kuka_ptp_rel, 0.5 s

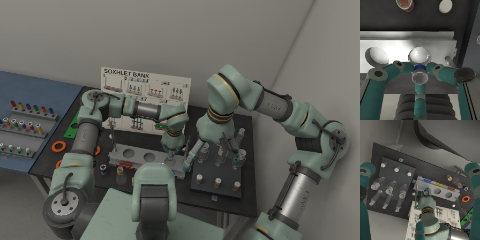R joints 117 18 -63 111 -107 142 141, 310 -52 431, 0 0 -100, 0 100 0, 142, tips 0 -82 147, 71 41 147, -71 41 147. L joints 89 26 -97 101 -123 99 -6, 487 92 102, 0 0 -100, 64 -77 0, 23, tips 0 20 146, 17 -10 146, -17 -9 146. Torso joints 341. Base. Camera -122 -49 1008, 66 14 -74, 31 -95 10

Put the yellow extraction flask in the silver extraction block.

L: PTP_REL {A1 4.34, A2 2.08, A3 1.21, A4 2.99, A5 2.72, A6 3.15, A7 -0.95}
L: GRIP(36.3)
L: SET_thumb({thumb_x 0.0, thumb_y 6.2, thumb_z 0.1})
L: SET_index({index_x 5.1, index_y -3.4, index_z 0.1})
L: SET_middle({middle_x -4.9, middle_y -3.0, middle_z 0.1})
